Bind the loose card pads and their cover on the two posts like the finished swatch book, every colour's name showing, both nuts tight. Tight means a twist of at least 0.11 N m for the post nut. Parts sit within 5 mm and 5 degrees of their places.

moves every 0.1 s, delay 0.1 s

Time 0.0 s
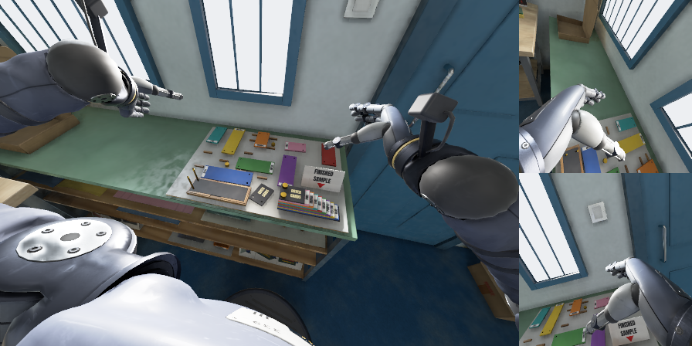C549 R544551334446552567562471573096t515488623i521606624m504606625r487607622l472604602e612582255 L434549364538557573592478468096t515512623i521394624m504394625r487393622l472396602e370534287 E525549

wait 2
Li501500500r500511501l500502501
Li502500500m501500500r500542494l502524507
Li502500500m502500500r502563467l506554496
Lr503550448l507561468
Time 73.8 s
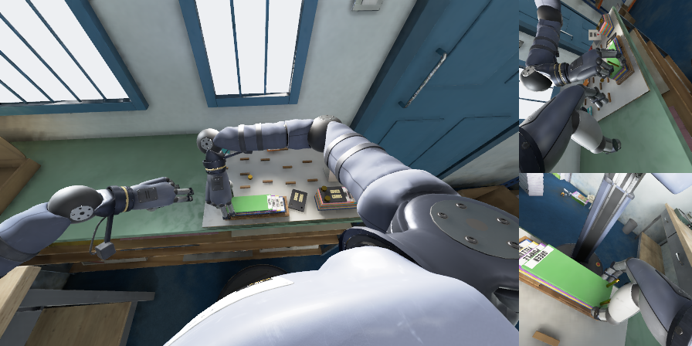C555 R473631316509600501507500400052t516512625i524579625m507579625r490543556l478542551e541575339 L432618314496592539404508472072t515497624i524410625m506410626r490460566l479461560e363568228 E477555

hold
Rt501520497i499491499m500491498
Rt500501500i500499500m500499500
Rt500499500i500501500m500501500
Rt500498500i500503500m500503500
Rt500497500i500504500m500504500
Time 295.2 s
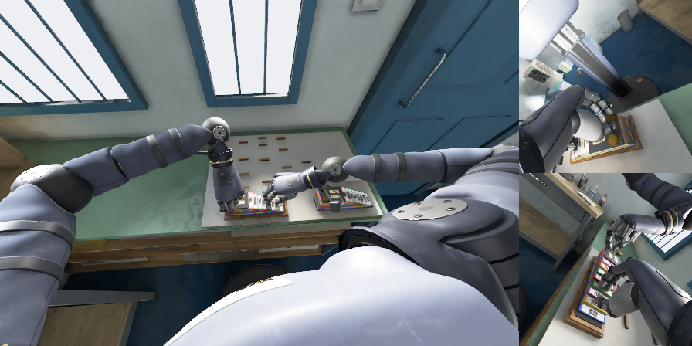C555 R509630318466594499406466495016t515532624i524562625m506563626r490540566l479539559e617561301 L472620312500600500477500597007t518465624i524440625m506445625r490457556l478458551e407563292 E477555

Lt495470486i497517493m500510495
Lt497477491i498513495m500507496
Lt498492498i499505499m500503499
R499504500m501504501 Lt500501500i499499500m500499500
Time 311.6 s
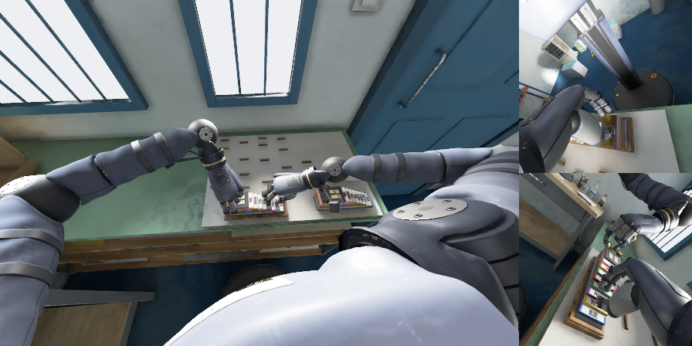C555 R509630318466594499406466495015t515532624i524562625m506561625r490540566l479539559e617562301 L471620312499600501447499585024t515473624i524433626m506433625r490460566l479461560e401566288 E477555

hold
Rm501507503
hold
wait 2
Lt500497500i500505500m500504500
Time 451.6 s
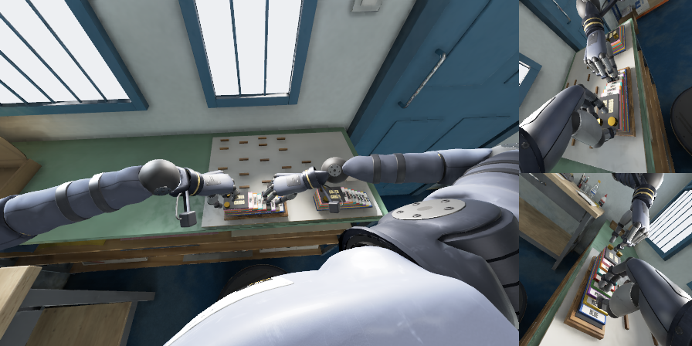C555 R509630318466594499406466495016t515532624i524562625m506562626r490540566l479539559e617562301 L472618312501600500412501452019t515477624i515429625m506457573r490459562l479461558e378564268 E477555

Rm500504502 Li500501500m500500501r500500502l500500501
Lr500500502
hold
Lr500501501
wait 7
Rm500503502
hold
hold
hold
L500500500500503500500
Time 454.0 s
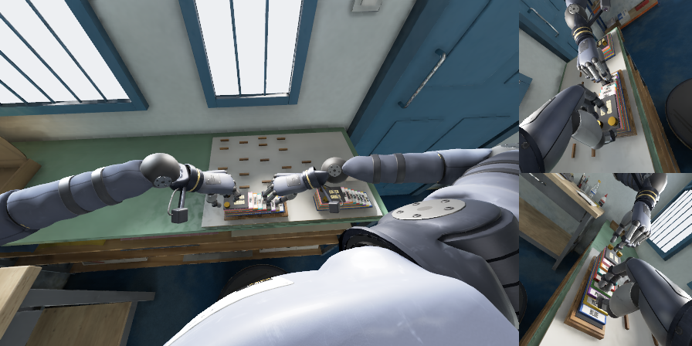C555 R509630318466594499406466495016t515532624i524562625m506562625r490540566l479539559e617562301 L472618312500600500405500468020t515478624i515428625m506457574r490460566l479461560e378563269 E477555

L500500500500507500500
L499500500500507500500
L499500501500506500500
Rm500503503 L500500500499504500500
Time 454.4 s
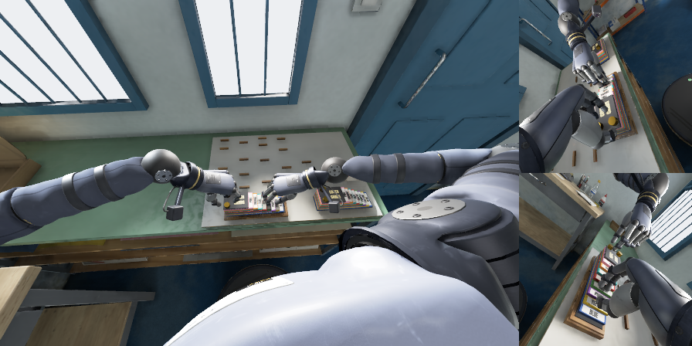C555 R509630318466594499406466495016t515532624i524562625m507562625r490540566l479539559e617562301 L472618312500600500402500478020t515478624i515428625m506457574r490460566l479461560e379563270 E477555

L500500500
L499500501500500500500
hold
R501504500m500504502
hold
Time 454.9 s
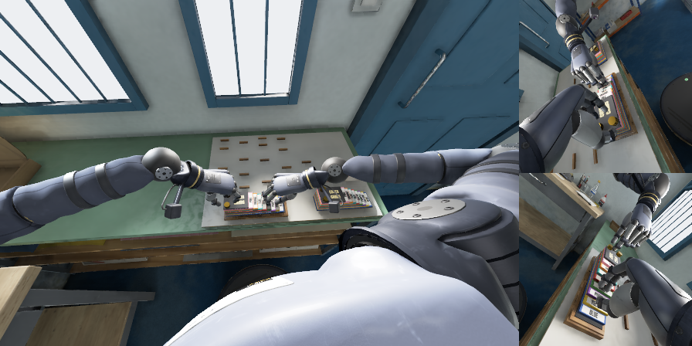C555 R509630318466594499406466495015t515532624i524562625m506562626r490540566l479539559e617562301 L472618312500600500402500480020t515478624i515428625m506457574r490460566l479461560e379563271 E477555

Lt500496500i500504500
hold
Lt500496500i500504500
Lt500497500i500504500
Rm500503501 Lt500497500i500504500
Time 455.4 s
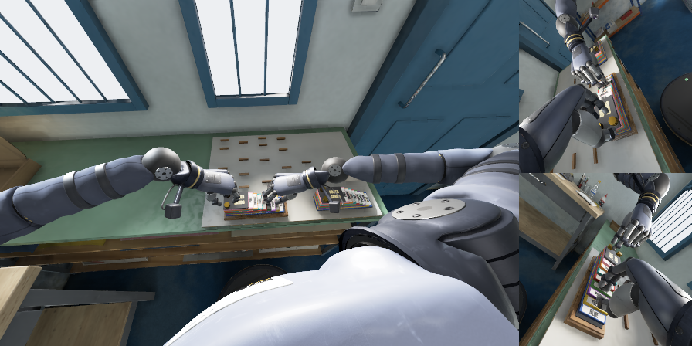C555 R509630318466594499406466495016t515532624i524562625m506562626r490540566l479539559e617562301 L472618312500600500402500480015t515474624i515432625m506457574r490460566l479461560e379563271 E477555

Lt500497500i500504500
Lt500497500i500504500
R500504500 Lt500497500i500504500
Lt500497500i500504500
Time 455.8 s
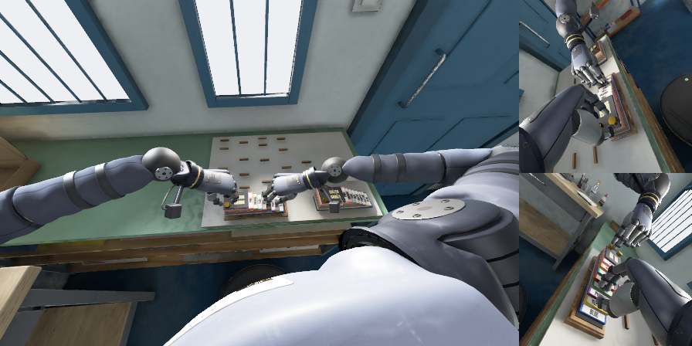C555 R509630318466594499406466495016t515532624i524562625m506563625r490540566l479539559e617562301 L472618312500600500402500480009t515471624i516436625m506457574r490460566l479461560e379563270 E477555

Lt499497500i500504500
R500504501 Lt499497500i500504500
Rm500502502 Lt500496500i501505500
Lt500496500i500505500
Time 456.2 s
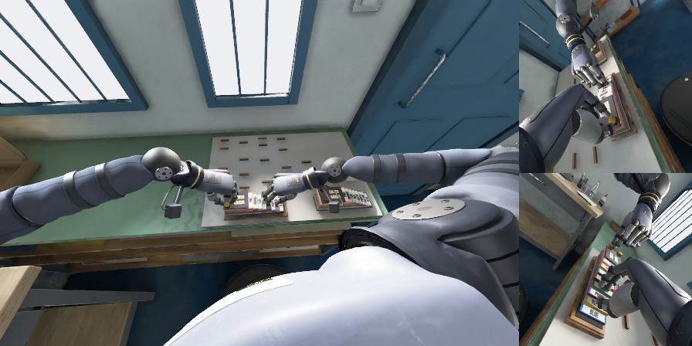C555 R509630318466594499406466495016t515532624i524562625m506562625r490540566l479539559e617562301 L472618312500600500402500480003t515467624i516441625m506457574r490460566l479461560e379563271 E477555

Lt500496500i500505500
Lt500496500i501505500
Lt500496500
Lt500496500
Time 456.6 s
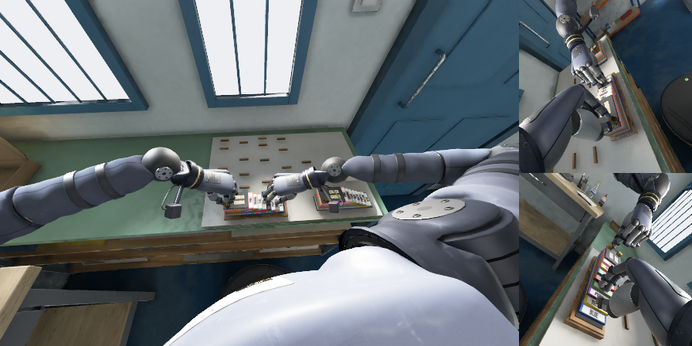C555 R509630318466594499406466495016t515532624i524562625m506562625r490540566l479539559e617562301 L472618313500600500402500480000t515463624i516447626m506457574r490460566l479461560e379563271 E477555

Lt500496500
Lt500496499i500506498
Lt502484493i503518492m500500498r500499498l500500498
Lt504470485i506532483m500500497r500500497l501500497
Lt506460477i509541473m500500497r500500497
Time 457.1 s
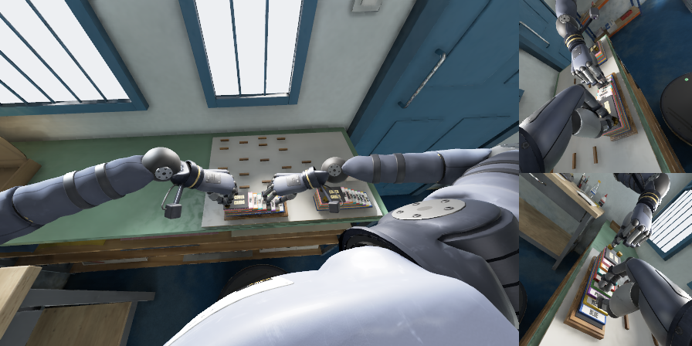C555 R509630318466594499406466495015t515532624i524562625m506562625r490540566l479539559e617562301 L472618313500600500402500480000t515460624i517449626m506457574r490460565l479461559e379563271 E477555

Lm500500497r500500497l501499497
Lm500500497r500500497
Lm500500497r500500497l500500498
Lm500500497r500500497l500500498
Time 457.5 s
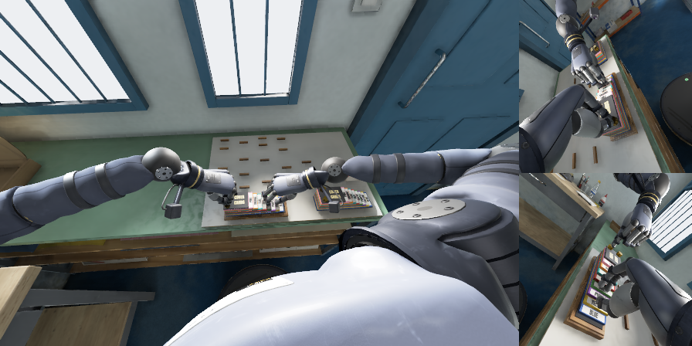C555 R509630318466594499406466495015t515532624i524562625m506562625r490540566l479539559e617562301 L472618313500600500402500480000t515459624i517449626m506457570r490460561l479460555e379563271 E477555

Rm501503502
Lm500500497r500499497l500499498
hold
Rm500503502 Lm500500497l500499498
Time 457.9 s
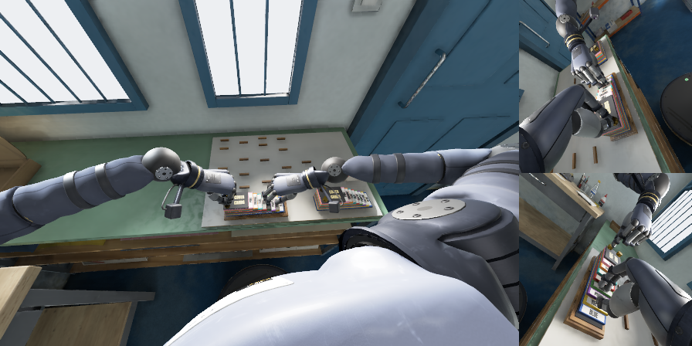C555 R509630318466594499406466495015t515532624i524562625m507562625r490540566l479539559e617562301 L472618312500600500402500480000t515459624i517449626m506456566r491459558l479460553e379563271 E477555

Lm500499498r499499499
hold
hold
Lm500499499r500498499l500499499
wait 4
Rm499503502
hold
hold
Rm500503502
hold
hold
L500500500500501500500
L500500500500503500500
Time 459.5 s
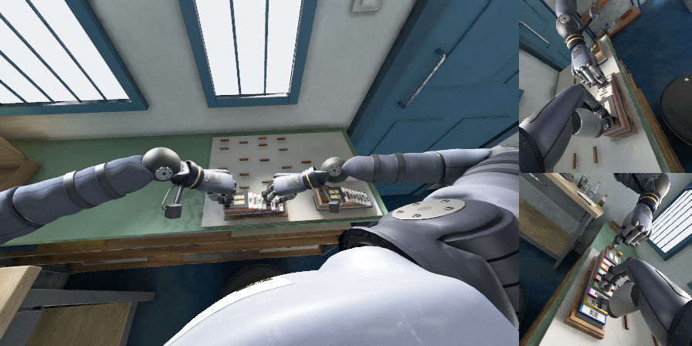C555 R509630318466594499406466495016t515532624i524562625m506562625r490540566l479539559e617562301 L472618313500600500402500480000t515459624i517449626m506455562r490457556l478458550e379563271 E477555

L500500500500504500500
L500500500500504500500
L500500500500504500500
Rm501503502 L500500500500504500500
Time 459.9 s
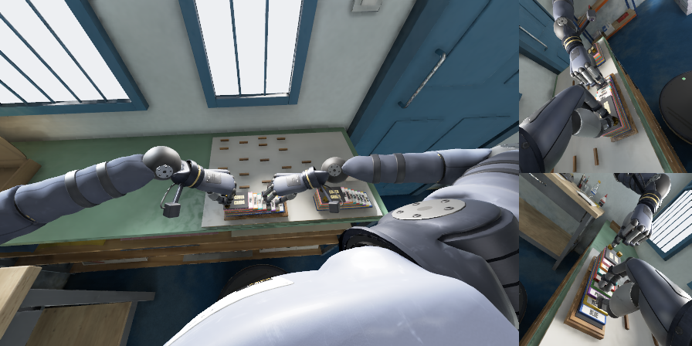C555 R509630318466594499406466495016t515532624i524562625m506562625r490540566l479539559e617562301 L472618313500600500401500485000t516459624i517449626m506455562r490457556l478458550e380563271 E477555

L500500500500504500500
L500500500500504500500
L500500500500504500500
L500500500499504500500
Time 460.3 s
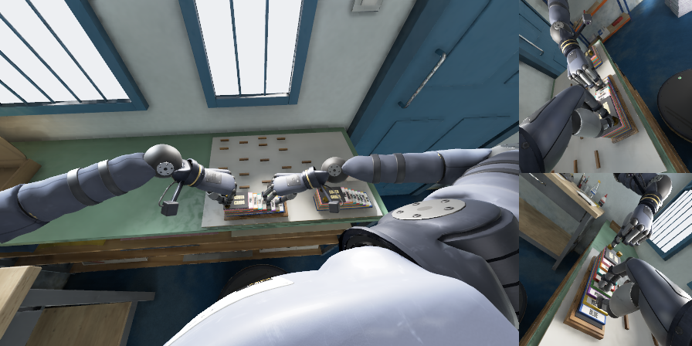C555 R509630318466594499406466495015t515532624i524562625m507562625r490540566l479539559e617562301 L472618313500600500400500490000t516459625i517449626m506455562r490457556l478458550e380563271 E477555

L500500500499504500500
Rm500503502 L500500500500504500500
L500500499500504500500
Rm499504502 L500500499500504500500
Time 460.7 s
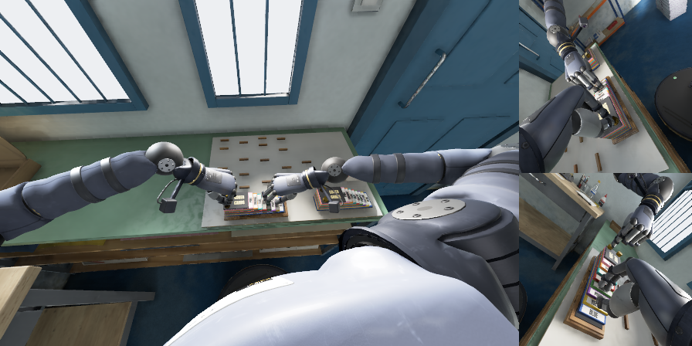C555 R509630318466594499406466495015t515532624i524562625m507562625r490540566l479539559e617562301 L472618313500600500400500496000t517459625i517449625m506455562r490457556l478458550e381564272 E477555

L500500499500505500500
L500500499500505500500
L500500499499504500500
L499500499499504500500
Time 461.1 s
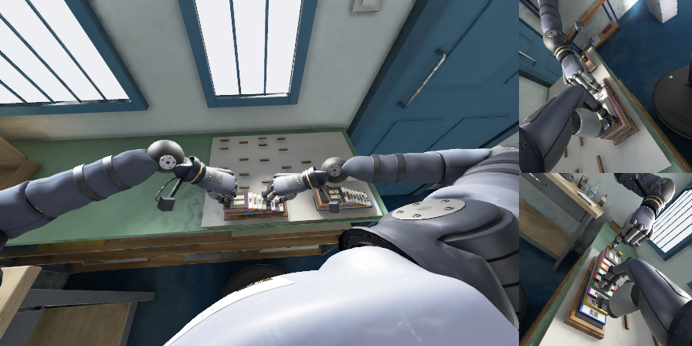C555 R509630318466594499406466495016t515532624i524562625m506562625r490540566l479539559e617562301 L472618313500600500400500502000t518459625i517449626m506455562r490457556l478458550e382564273 E477555

L499500499500504500500
hold
Rm500503502 L499500499500502500500
hold
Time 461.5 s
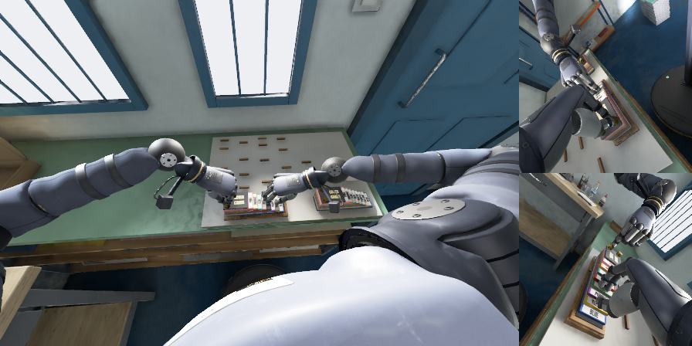C555 R509630318466594499406466495016t515532624i524562625m506562625r490540566l479539559e617562301 L472618313500600500400500506000t518459625i517449626m506455562r490457556l478458550e382564273 E477555

L500500499499502500500
hold
L499500499500502500500
hold
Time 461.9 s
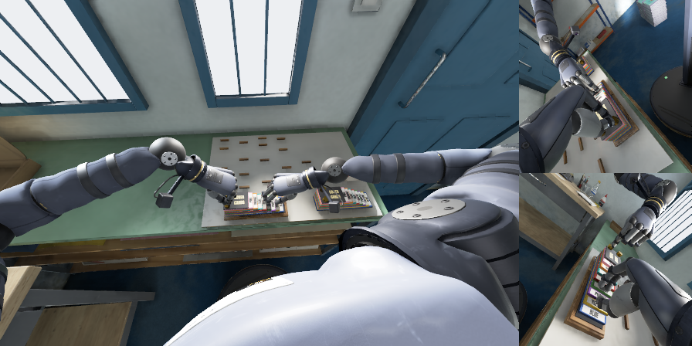C555 R509630318466594499406466495016t515532624i524562625m506562625r490540566l479539559e617562301 L472618313500600500400500508000t518459625i517449626m506455562r490457556l478458550e383565274 E477555

hold
L499500499499502500500
hold
L499500499500502500500
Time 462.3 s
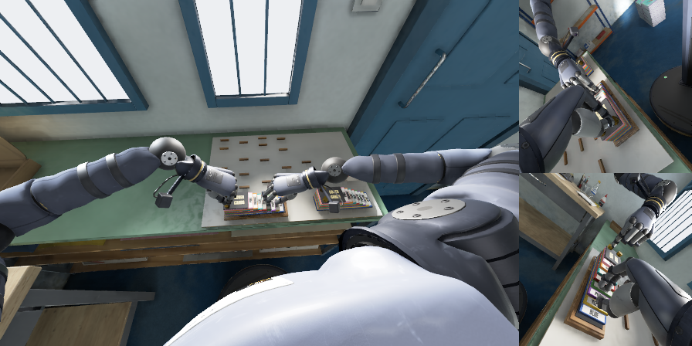C555 R509630318466594499406466495016t515532624i524562625m506562625r490540566l479539559e617562301 L472618313500600500401500510000t518459625i517449626m506455562r490457556l478458550e383565274 E477555

L499500499500502500500
Rm501502503
L499500499499501500500
L499500499500502500500
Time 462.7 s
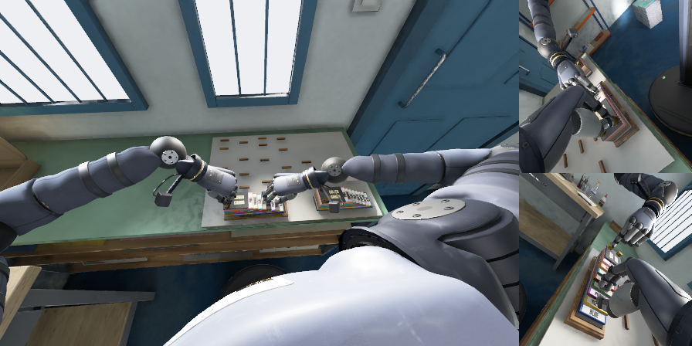C555 R509630318466594499406466495016t515532624i524562625m506562625r490540566l479539559e617562301 L472618313500600500401500512000t518459625i517449626m506455562r490457556l478458550e383565274 E477555

Rm500503502 L499500499500502500500
hold
L499500499499502500500
hold
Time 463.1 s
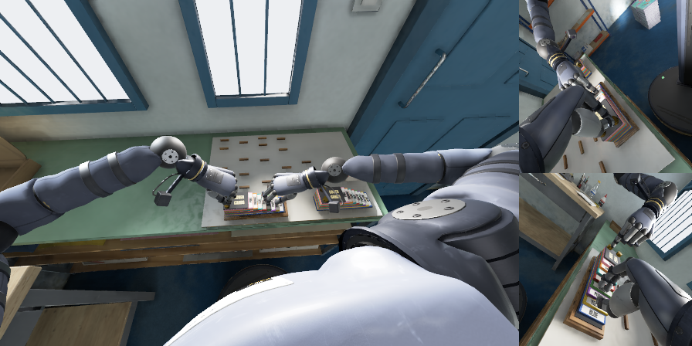C555 R509630318466594499406466495015t515532624i524562625m507562626r490540566l479539559e617562301 L472618313501600500401501514000t518459625i517449626m506455562r490457556l478458550e383565274 E477555

L499500499500502500500
L499500499500502500500
R501504500
Rm499503501 L499500499500502501500
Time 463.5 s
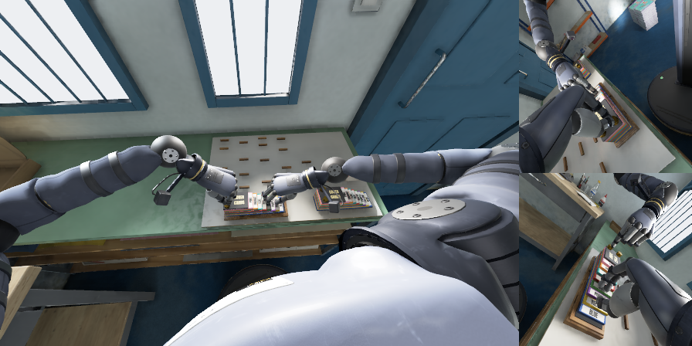C555 R509630318466594499406466495015t515532624i524562625m507562626r490540566l479539559e617562301 L472618313501600500401501516000t518459625i517449626m506455562r490457556l478458550e384565275 E477555

hold
L499500499499502500500
L499500499499502500500
hold
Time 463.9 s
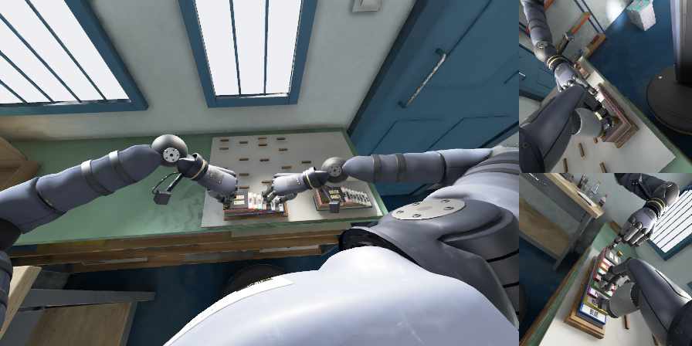C555 R509630318466594499406466495016t515532624i524562625m506563625r490540566l479539559e617562301 L472618313500600500402500518000t518459625i517449626m506455562r490457556l478458550e384565275 E477555

R500504501 L499500499500501500500
hold
R500505501
Rm501502501
Rm501502502 Lt503465480i508536477m500500501r500500501l500500501
Lt500485491i503514493m500501505r500501502l501502502
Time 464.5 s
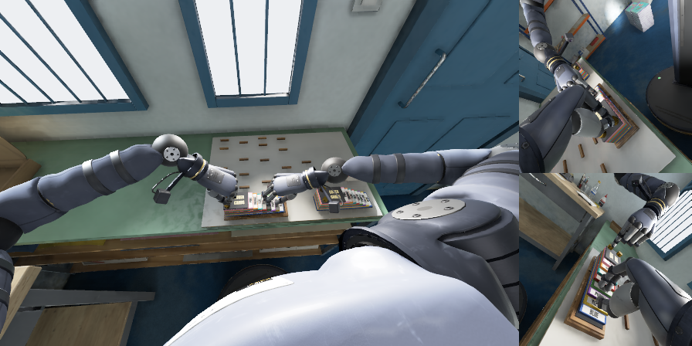C555 R509631318466594499406466495016t515532624i524562625m506562625r490540566l479539559e617562301 L472618313501600500402501519000t518459625i517449626m506455562r490457556l478458550e384565275 E477555

Lt498509499i499490499m500502510r500502505l501503505
Lt497518500i497478500m500500508r500503508l501502508
Rm500502502 L499500500t498520501i496479499m500500506
Lt499513501i498487500r500501504
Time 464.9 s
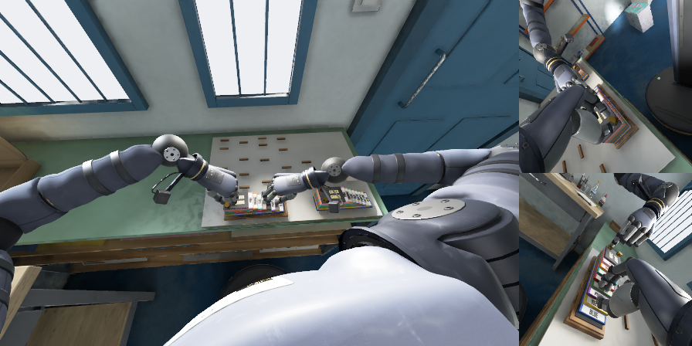C555 R509630318466594499406466495016t515532624i524562625m507562625r490540566l479539559e617562301 L472618312501600500402501519010t515470624i516435625m506456572r490460563l479461557e384566275 E477555

R501504500 Lt500504500i500498500r500500502
Lm500500501
Lt500499500
hold
Rm500502502
hold
Rm499502502
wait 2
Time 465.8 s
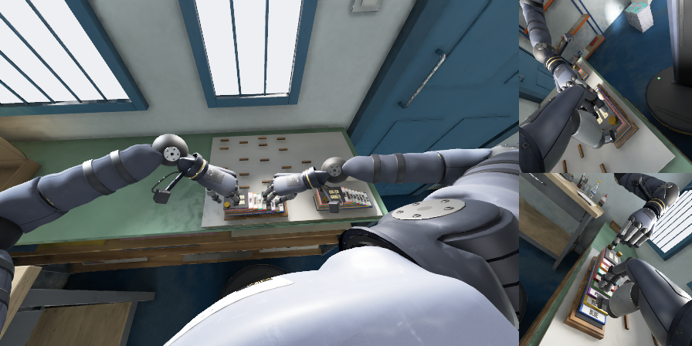C555 R509630318466594499406466495016t515532624i524562625m506562625r490540566l479539559e617562301 L472618313500600500402500519020t515478624i515428625m506456574r490460566l479461559e384565275 E477555

Rm500502502
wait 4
Rm501503502
hold
hold
L500500500500493500500
L500500500500486500500
L499500500500484500500
L499500501500484500500
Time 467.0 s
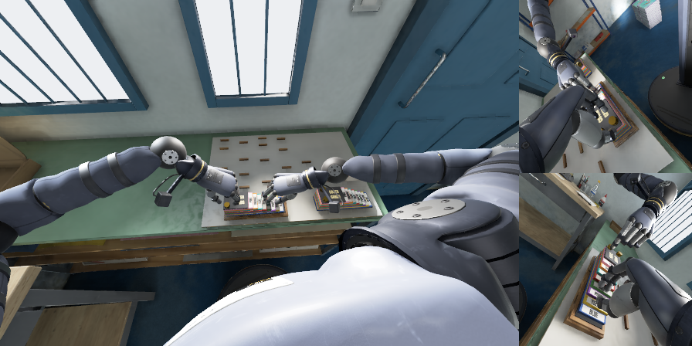C555 R509630318466594499406466495016t515532624i524562625m507562626r490540566l479539559e617562301 L472618312500600500400500509020t515478624i515428625m506456574r490460566l479461559e383565274 E477555

L500500501500483500500
Rm500503501 L500500500500483500500
L500500500500484499500
R500504500 L500500500500484499500e495496495
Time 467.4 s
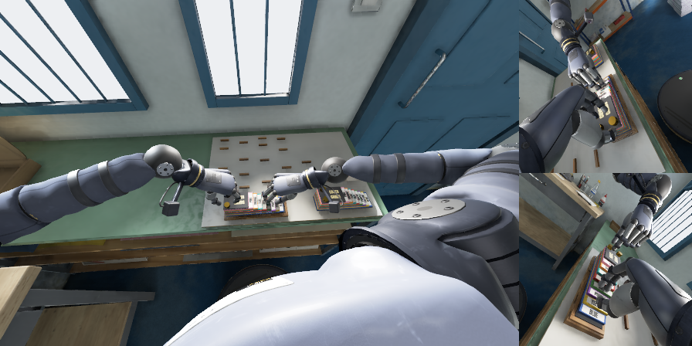C555 R509630318466594499406466495016t515532624i524562625m507562625r490540566l479539559e617562301 L472618312500600500401500484020t515478624i515428625m506456574r490460566l479461559e380564271 E477555

L499501500500484500500
Rm500502502 L499500501500484500500
L500500501500484500500
R500504500 L500500501500484500500
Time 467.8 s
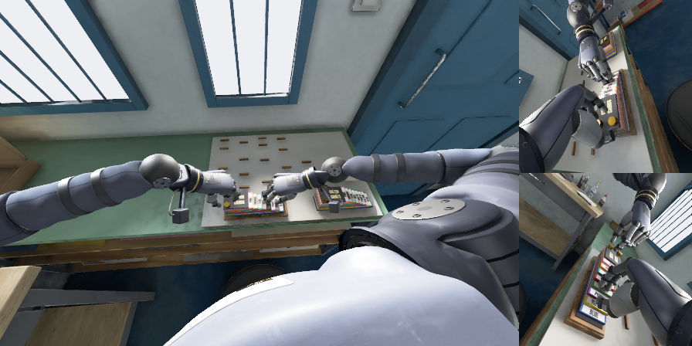C555 R509630318466594499406466495016t515532624i524562625m506562625r490540566l479539559e617562301 L472618312501600500408501461020t515478624i515428625m506456574r490460566l479461559e378563269 E477555

R500505500 L500500500500490500500
hold
hold
hold
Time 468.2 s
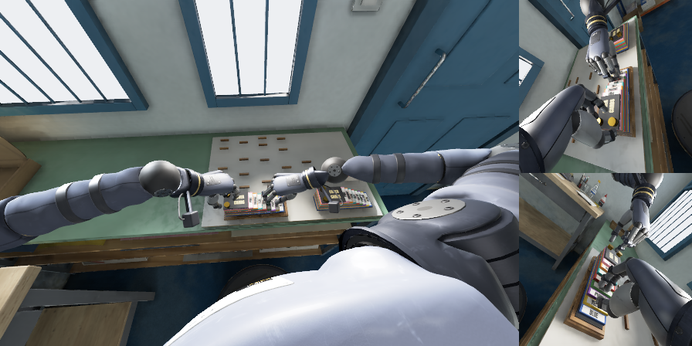C555 R509630318466594499406466495015t515532624i524562625m506562625r490540566l479539559e617562301 L472618312501600500415501448020t515478624i515428625m506456574r490460566l479461559e378564268 E477555

R501492501t500491500i500511500m500514502 L499490501t500509500i500491500
R502478503500501498500t500484501i501520500m499523501 L497480501501500500500t500511500i500490500
R503467511503503497500i500515500m500519499 L491474502505500500500t500509500
R506465519507506494500t500492500i499506500m500505499 L485472503509500499500
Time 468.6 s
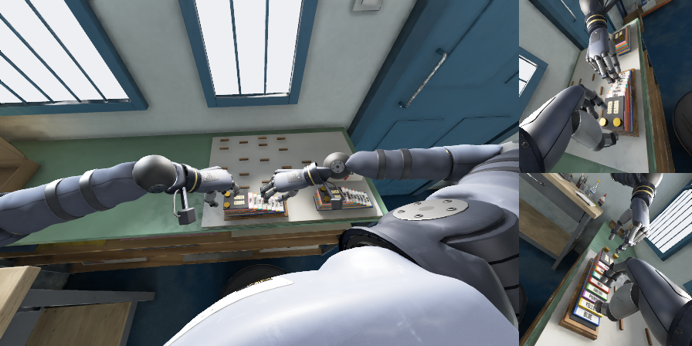C555 R510624319467594500406467496042t515521624i525576625m506579627r490540566l479539559e618559300 L471612313501600502415501448033t515486624i515420625m506456574r490460566l479461559e377562267 E477555

R508465525510509493500m500497499 L480472505513500499500e482485477
R509466529511510492500 L476474507515500499500
R510466531512511492500 L476476507515500498500
R510468530512510493500m500499500 L477478506514500498500
